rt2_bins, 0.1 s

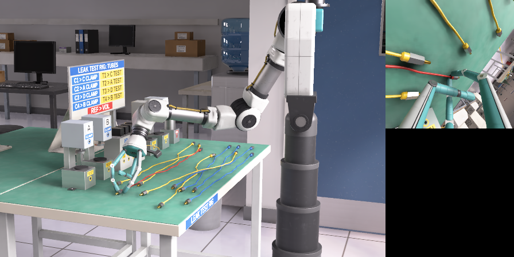R 576 83 7, 9 66 -74, 10 74 67, 38, tips 0 53 154, 10 5 198, -10 4 198. Base. Camera -21 1854 562, 19 -96 -18, -98 -20 0

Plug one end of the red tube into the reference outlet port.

0 128 128 129 128 128 128 222 128 128 128 128 128 128 128 128 128 128 128 128
